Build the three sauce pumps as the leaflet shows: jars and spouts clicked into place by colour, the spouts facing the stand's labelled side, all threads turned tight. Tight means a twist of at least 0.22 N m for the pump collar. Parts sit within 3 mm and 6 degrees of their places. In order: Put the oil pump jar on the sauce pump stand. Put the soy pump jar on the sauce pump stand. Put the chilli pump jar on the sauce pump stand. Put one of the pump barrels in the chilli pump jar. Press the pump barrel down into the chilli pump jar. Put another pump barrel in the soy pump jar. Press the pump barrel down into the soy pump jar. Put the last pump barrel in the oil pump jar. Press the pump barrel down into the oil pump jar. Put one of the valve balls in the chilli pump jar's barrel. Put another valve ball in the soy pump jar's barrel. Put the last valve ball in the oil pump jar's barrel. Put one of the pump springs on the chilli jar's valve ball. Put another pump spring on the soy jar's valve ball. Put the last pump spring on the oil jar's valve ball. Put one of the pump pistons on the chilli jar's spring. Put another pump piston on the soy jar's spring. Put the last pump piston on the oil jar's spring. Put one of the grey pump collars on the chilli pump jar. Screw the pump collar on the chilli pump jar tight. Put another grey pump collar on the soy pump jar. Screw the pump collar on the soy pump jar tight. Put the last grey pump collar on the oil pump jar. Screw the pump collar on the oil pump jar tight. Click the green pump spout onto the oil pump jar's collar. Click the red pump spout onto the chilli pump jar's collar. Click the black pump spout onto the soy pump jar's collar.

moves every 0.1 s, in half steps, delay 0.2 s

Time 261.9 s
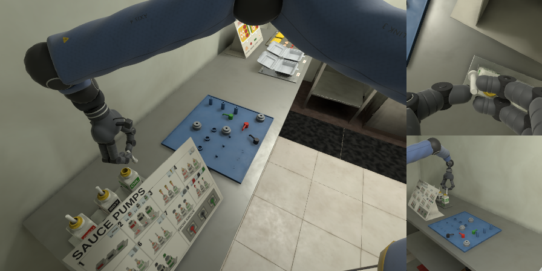C548 R433632347518598495479499402002t500486659i515511660m485509660e525517353

R486512485
R498512496
hold
hold
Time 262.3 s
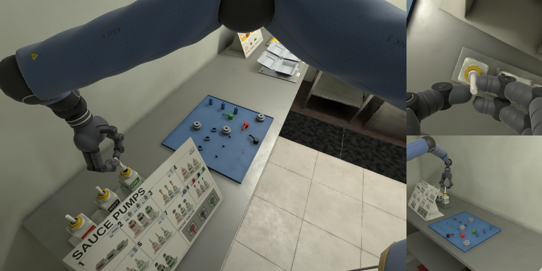C548 R428634343519598495479499402002t500486659i515511660m485509660e520518346

hold
hold
hold
hold
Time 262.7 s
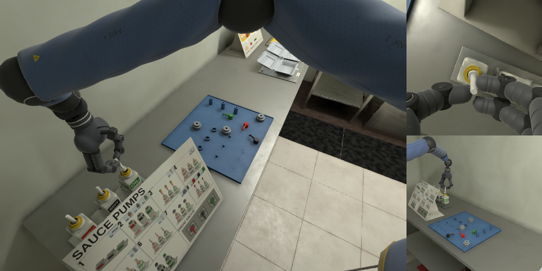C548 R428634342518598495479499402002t500486659i515511660m485509660e521517346

R504498498
hold
R502498497
hold
hold
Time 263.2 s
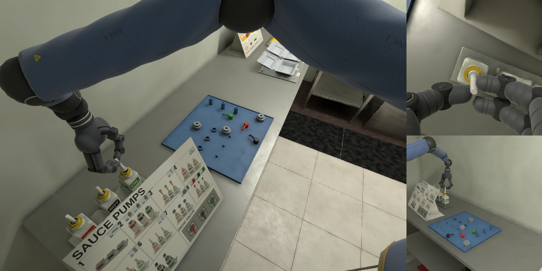C548 R428634342518598495479499402002t500486659i515511660m485509660e521517347

R501500498
R501504498500500497500
R501508498
R502508497
R503504500
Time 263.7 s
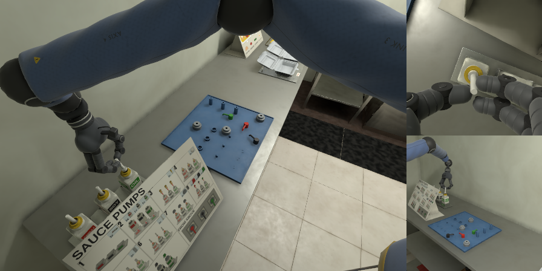C548 R428635343519598494479499402002t500486659i515511660m485509660e520519345

R501502498
R498500496
R495500497
R498500499501500506500
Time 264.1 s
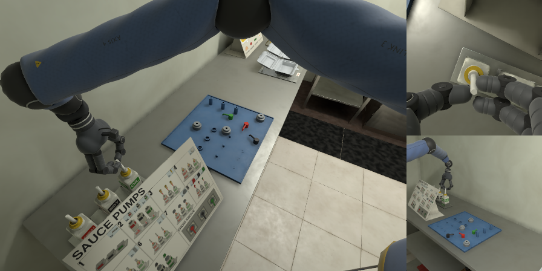C548 R428637343519598495479499402002t500486659i515511660m485509660e519520345

R506500499502500511500
R513500499502500518500
R515500496502500521500
R514504498502500521500
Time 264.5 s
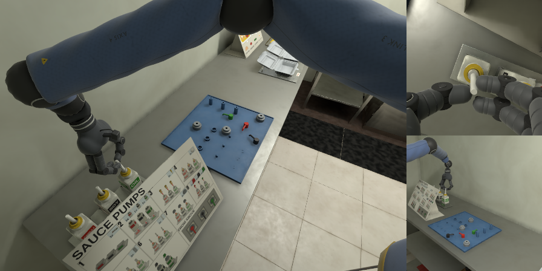C548 R428637343513599496479498402002t500486659i515511660m485509660e524518353

R509510494500500517500
R505514493499500512500
R501512496
R501506496
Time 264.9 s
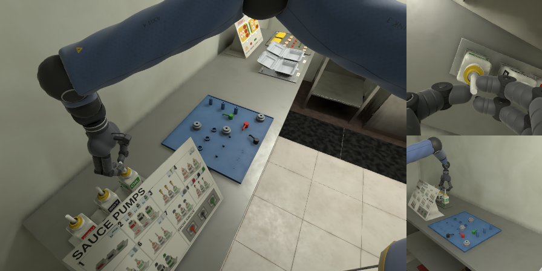C548 R430640343501600497479497402002t500486659i515511660m485509660e532518365

hold
hold
hold
hold
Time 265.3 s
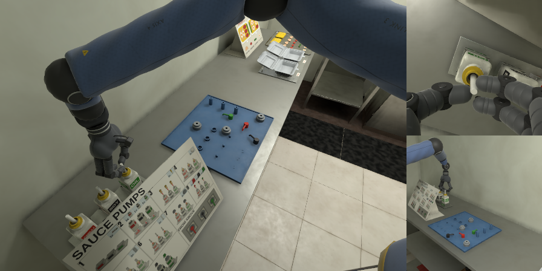C548 R430641343500600496479497402002t500486659i515511660m485509660e533518365

Ri500499500
Rt500499500i500501500m500501500
Rt500498500i500502500m500502500
Rt500496500i500504500m500504500
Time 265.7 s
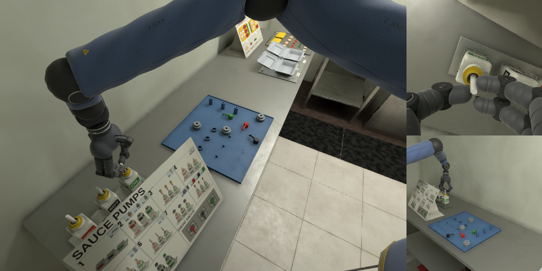C548 R430641343500600496479496402002t500486659i515511660m485509660e533518366

Rt500495500i500505500m500505500
Rt500494500i500507500m500509500
Rm500508500
hold
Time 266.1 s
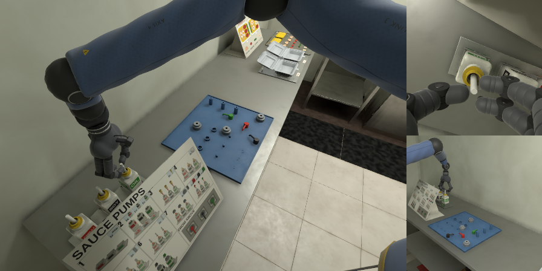C548 R430641343500600496479496402013t500480659i515517660m485515660e533518366

hold
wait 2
R501494498
R501484498
R502470497
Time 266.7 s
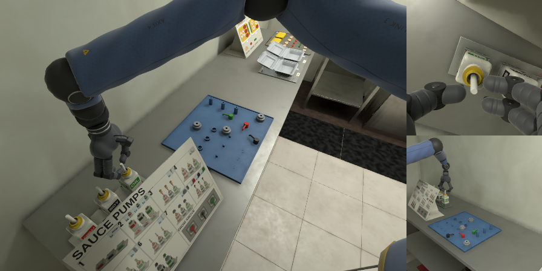C548 R430641343500600496479496402020t500478659i515520660m485521660e533518366

R501454496
R501446496
R502454497
R501468498
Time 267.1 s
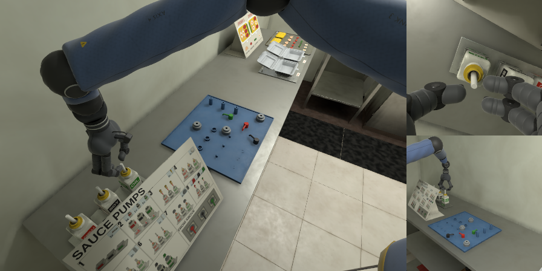C548 R430634343500600496479496402020t500478659i515520660m485521660e534514365

R501484498
hold
hold
Ri500501500
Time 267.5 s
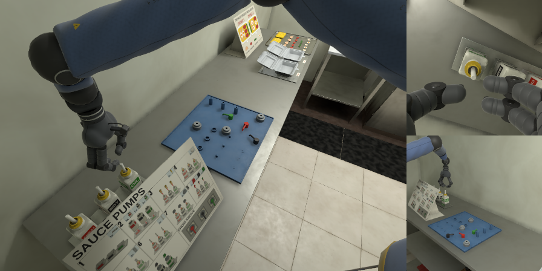C548 R430629343500600496479496402020t500478659i515520660m485521660e535512365

Rt500493507i500507506m500507506
Rt500475517i500527517m500527517
Rt500452519i500552519m500552519
Rt500443510i500559510m500558510
Rt500460502m500540501
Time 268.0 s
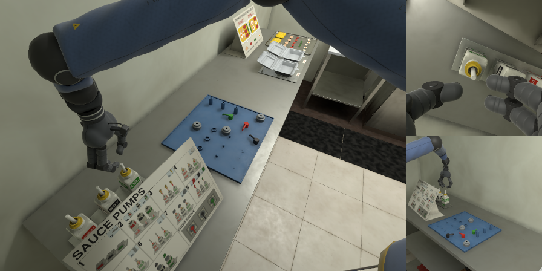C548 R430629343500600496479496402054t500461672i515538674m485538674e535512365

Rt500480498i500520497m500520497
Rt500491498
hold
R501496498t500501499i500497500m500498500
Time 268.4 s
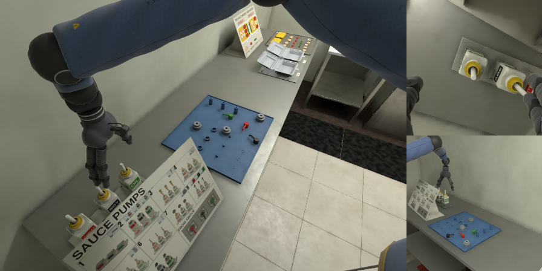C548 R430629343500600496479496402152t500411678i515589679m485589679e535512365

R507486505500498500500t500512500i500489500m500489500e501494498
R516478516500494500500t500511499i500489499m500489499e511486505
R531482539500484500500t500510499i500491499m500490499e528482522
R547494562499476502500t500507499i500490499m500490499
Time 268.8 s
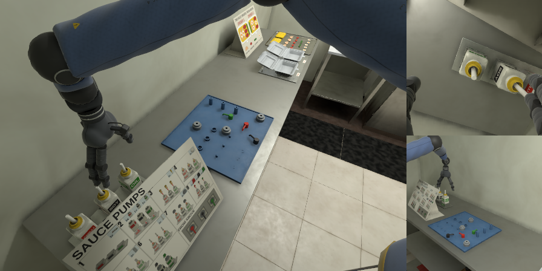C548 R431628344500600496480496402143t500417678i515582679m485582679e536509366

R559508579499470502500t500507500i500489500m500488500
R563518584500464500500t500506500i500489500m500488500
R561524583502458501500t500506500i500488500m500487500
R561526583502454501500t500507500i500488500m500488500e548520556
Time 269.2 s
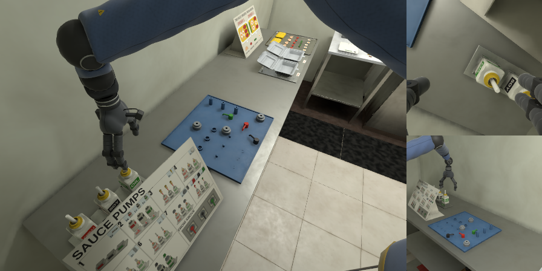C548 R441628358500600496498496400119t500427677i515569678m485568678e547507376

R563528581502452501500t500508500i500488500m500488500e550526557
R563532584500450500500t500508500i500488500m500488500e550536557
R561530583500448500500t500509500i500488500m500488500e550530550
R561530583502448501500t500509500i500488500m500488500e553538553
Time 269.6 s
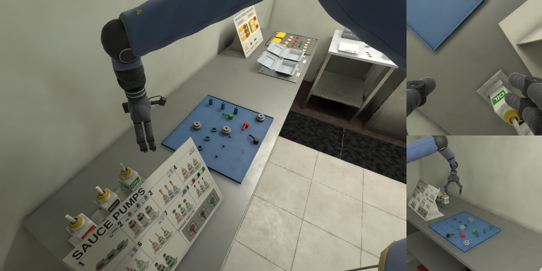C548 R453634375500600497532497405096t500435677i515554678m485553678e559510388

R561530583502448501500t500510500i500490500m500495500e552532547
R563530584502448501500t500509500i500495500m500495500e549536545
R561530583500450500500t500511500i500497500e549538542
R563530581502450501500t500512500i500498500m500497500e549544542
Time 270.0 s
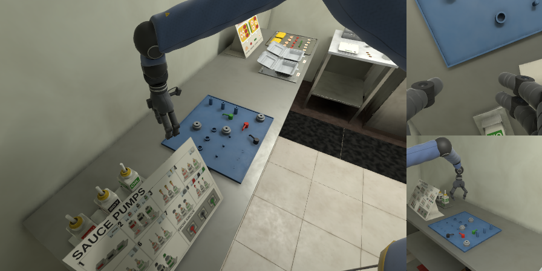C548 R466641394500600497565498424072t500447677i515541678m485542678e571516399

R563532581503452500500t500505499i500494499m500495499e548546539
R561536580503454500500t500502500i500499500m500499500e544534531
R559540579500460500500t500505499i500497499m500497500e539536528
R556540577502464501500t500513498i500492499m500492499e541546529
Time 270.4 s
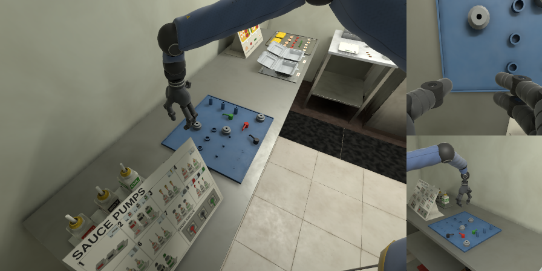C548 R479648411501600498587498451057t500458676i515537678m485538677e582523407

R548542564502472501500t500501500i500502500m500501500
R537540548502478501500t500497501e520542517
R522532528500486500500m500505501e509542511
R511524513501492498500e500542507
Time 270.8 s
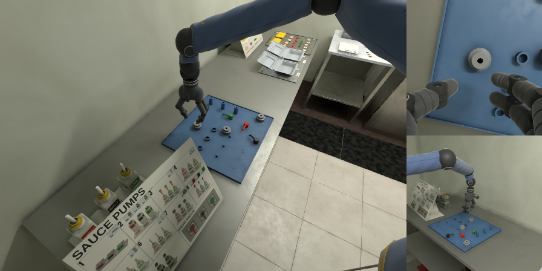C548 R490658427500600498596499474049t500464676i515535677m485535677e590530412

R503512502e498526503
Re496512499
R502496497502500501500
hold
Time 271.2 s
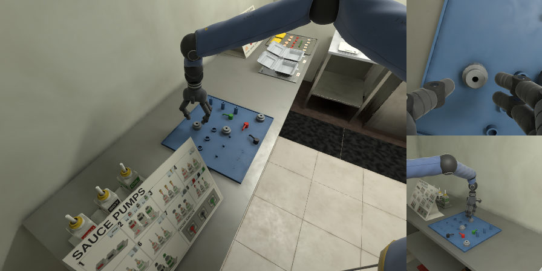C548 R492663430501600498598499479055t500460677i515538678m485538678e591535413

hold
hold
hold
R500496497
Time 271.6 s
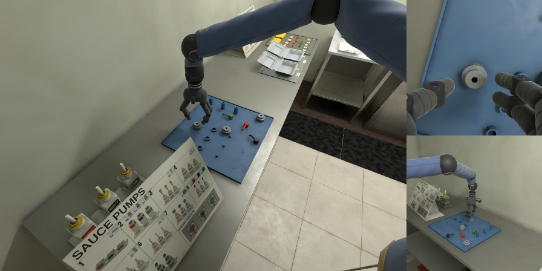C548 R492663430501600499598499479055t500460677i515538678m485538678e592535413

R498496496
hold
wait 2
R501510498
R501526498
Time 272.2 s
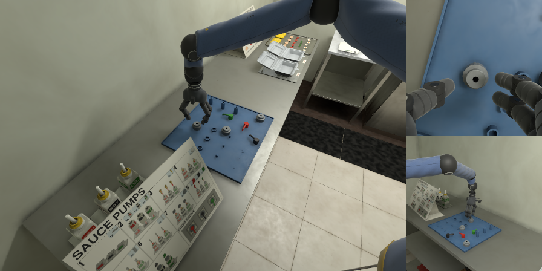C548 R492663430501600499598499479055t500460677i515538678m485538678e591535413

R501540498
R502544497500500503500
R501536496
R502522497
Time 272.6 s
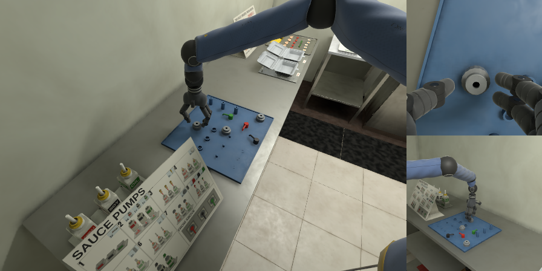C548 R492671430500600499598499479055t500460677i515538678m485538678e590539413

R501508496
hold
R500496497
hold
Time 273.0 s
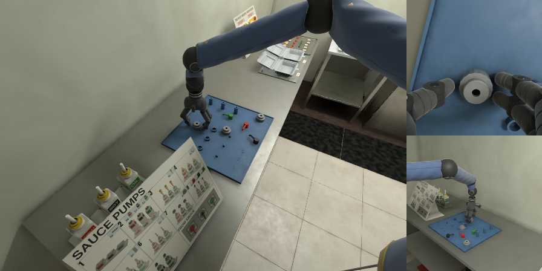C548 R492674430500600499598500479055t500460677i515538678m485538678e590541414

Rt500504500i500496500m500496500
Rt500505500m500495500
Rt500505500i500496500m500495500
Rt500505500i500496500m500495500
Rt500505500i500496500m500495500
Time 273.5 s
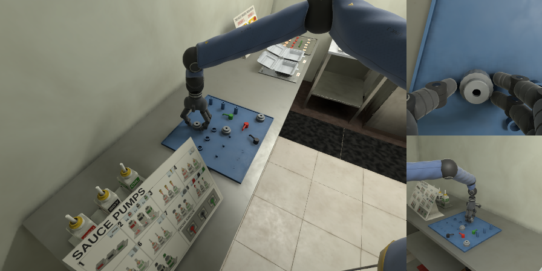C548 R492674430500600499598500479047t500465677i515535678m485534678e590541414

Rt500505500i500496500m500495500
Rt500500499i500496500m500499500
Rt500503499i500498500m500498499
Rt500509498i500495499m500494499
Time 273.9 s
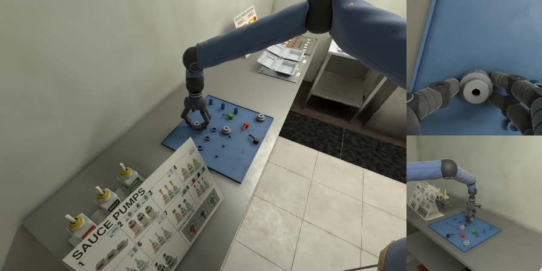C548 R492674430500600499598500479041t500468677i515532678m485531678e590541414

Rt500514497i500492498m500491498
Rt500513496m500490497
Rt500513496i500490497m500489497
hold
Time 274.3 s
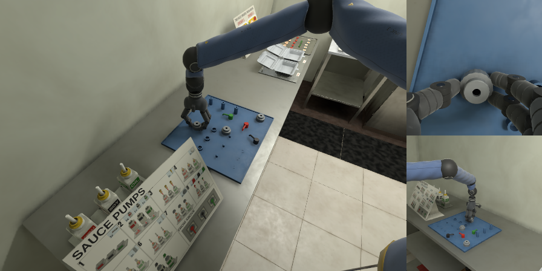C548 R492674430500600499598500479038t500470676i515531678m485530678e590541414

hold
R501480496
R496462488500496500500
R485450465500490500500
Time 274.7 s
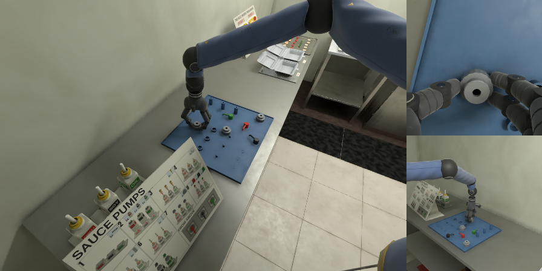C548 R492673430500600499598500479038t500470676i515531678m485530678e591541414

R476448437501482498500e473470486
R463444410501470498500e459462478
R455440394500462500500e454462475
R451442386500456500500e452462471
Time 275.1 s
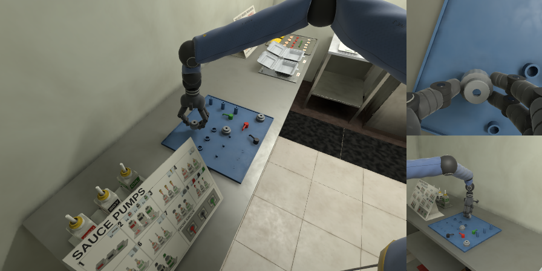C548 R487663418500600499600500492038t500470676i515531678m485530678e588533412

R451442386500452500500e445462466
R452444385498448499500e443460462
R453444386498446499500
R452444385500442500500
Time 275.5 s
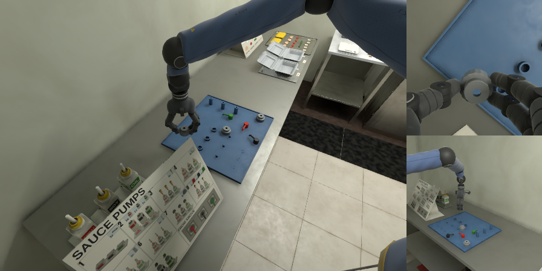C548 R477652395500600500597500526038t500470676i515531678m485530678e578524405

R450444384500440500500
R449446385500438500500
R448448387498438499500e432456437
R446450386498438499500
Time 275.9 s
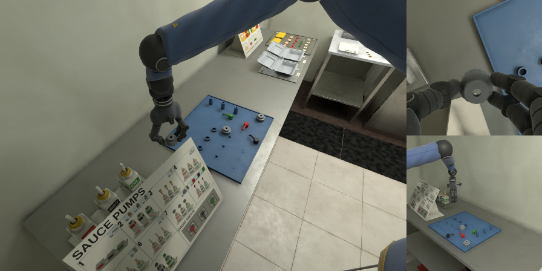C548 R466641371500600500577500564038t500470676i515531678m485530678e566515395

R442452385500438500500
R439456386500438500500
R435460388500438500500
R429466389500442500500
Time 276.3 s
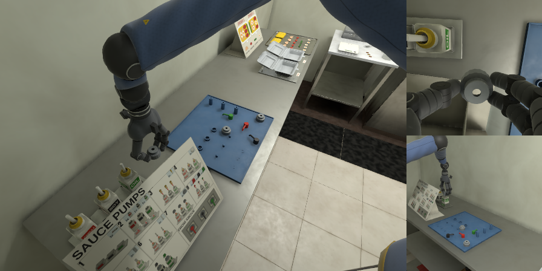C548 R454631348500600500541500591038t500470676i515531678m485530678e551505380

R425472391500444500500
R419480393502446501500e421486393
R415488395502450501500
R412494399500456500500
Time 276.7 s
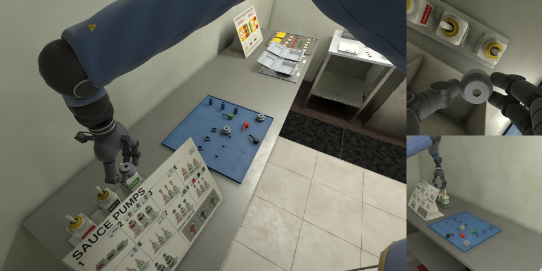C548 R438626326500600501501499600038t500470676i515531678m485530678e536501359

R415500405500462500500
R426504421502470501500
R442508437500478503500
R461510458500486503500
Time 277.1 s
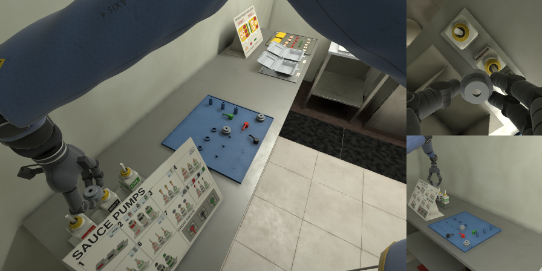C548 R420626307501600501472499596038t500470676i515531678m485530678e521503336

R478510475500492503500
R491506489
hold
hold
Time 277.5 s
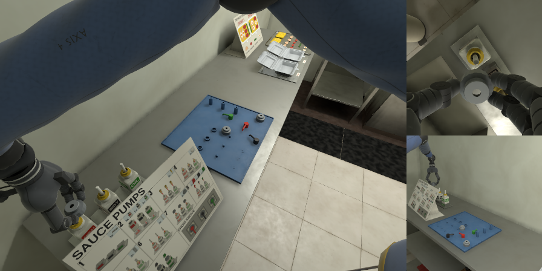C548 R414628301500600502465498594038t500470676i515531678m485530678e517505329

hold
hold
hold
R504498498
hold
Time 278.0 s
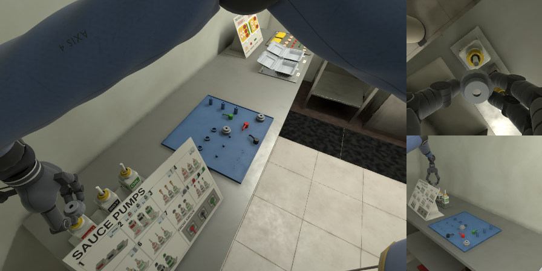C548 R414628301499600502466498594038t500470676i515531678m485530678e517505329

hold
R501498498
hold
R500498497
R487498491
R473502486
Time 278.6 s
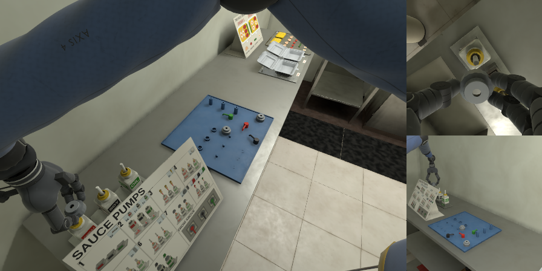C548 R414628301499600501466498594038t500470676i515531678m485530678e517505329

R468518482501498498500
R470534484
R483542490500500500500
R495540497
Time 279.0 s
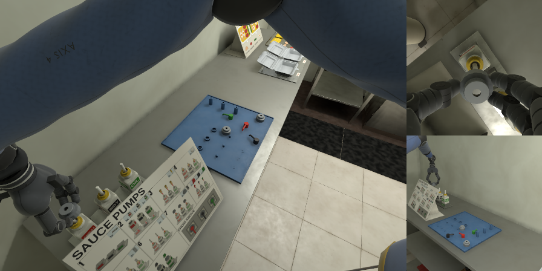C548 R409631299500600501465499594038t500470676i515531678m485530678e513511322

R501532498
R504530498
R504526498
R501522498
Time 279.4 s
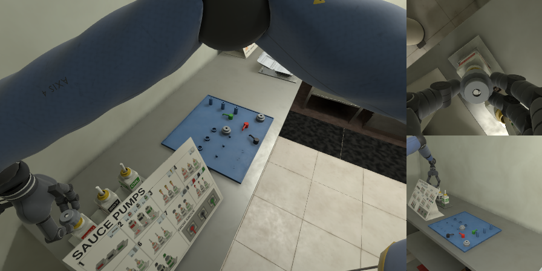C548 R407639298500600501465499594038t500470676i515531678m485530678e511516322

R501514498
R501508498
R502504497
hold
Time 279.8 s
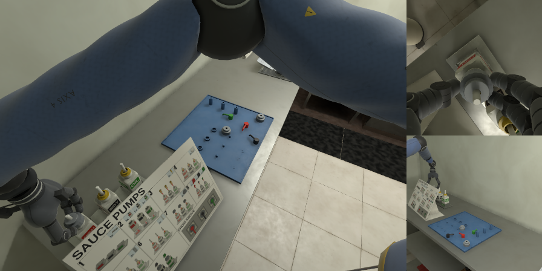C548 R407644298500600501465499594038t500470676i515531678m485530678e511518322

R502502497
R501504498
R501506498
R501504498
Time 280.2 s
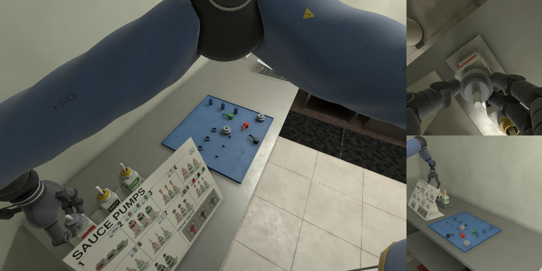C548 R407645298500600501465499594038t500470676i515531678m485530678e510519322

hold
hold
R503500500500526500500
R501500498500554500500
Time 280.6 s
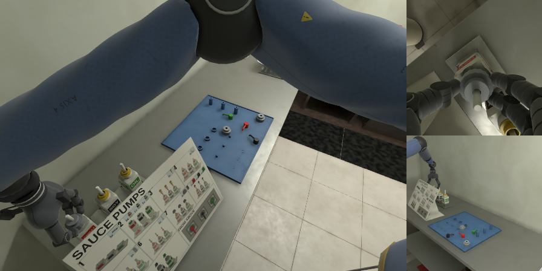C548 R407645298500600501465499594038t500470676i515531678m485530678e510519322

R501498498500584500500t500511497
R500498497500606500500
R500500500502618501500
R500498500502618501500
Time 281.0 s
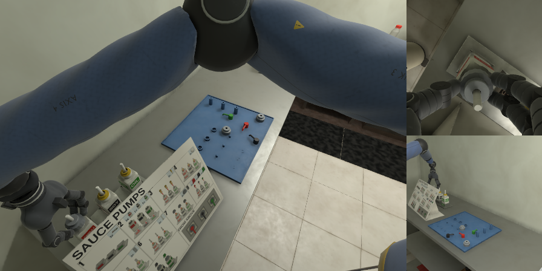C548 R407646298501600501519499598038t500470676i515531678m485530678e509526325

R500498500502616501500
R500498500500614500500
R500498500500610500500
R500498500502608501500
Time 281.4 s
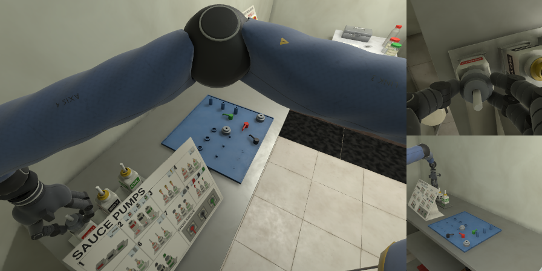C548 R406646298501600500586499551038t500469676i515531677m485530678e509535328

R502498501502606501500
R502498501500606500500
R502498501500606500500
R502496501501604498500
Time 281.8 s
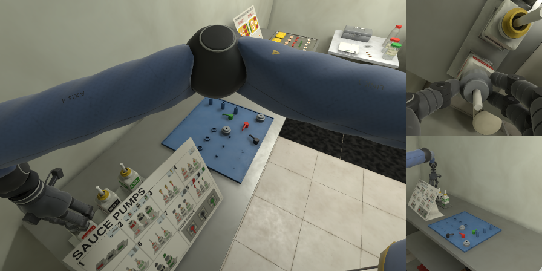C548 R406646299500600499597499477038t500469676i515531677m485530678e509542331

R503498502503602500500
R504498501502600501500e496516495
R504496501502598501500
R504496501500598500500e500506500
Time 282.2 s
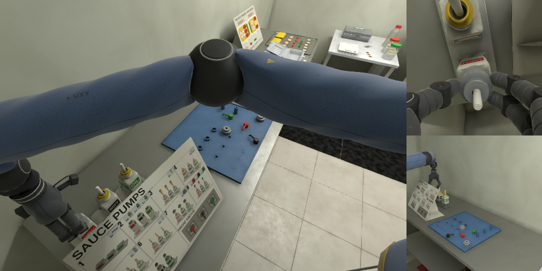C548 R406646299500600499556499417038t500470676i515531677m485530678e509546332

R504498501500598500500e500502497
R506496499502598501500
R506496499502598501500e498506496
R506496499500596500500
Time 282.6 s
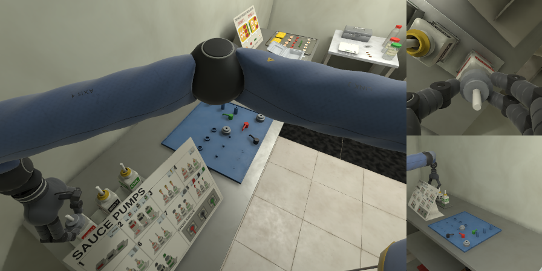C548 R407646300499600499488499401038t500470676i515531677m485530678e509547334

R506496499500596500500e498504496
R507498497500598500500
R505496496502598501500e497500493
R505496496500598500500e497498490
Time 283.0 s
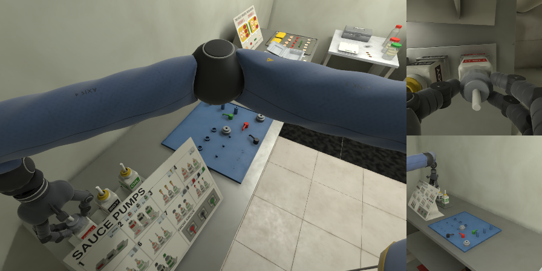C548 R407646300499600499427499432038t500470676i515531678m485530678e510548335

R505496496500598500500e495498487
R505496496500598500500e495504489
R503496495502596501500e495500487
R503496495500584500500e494490484
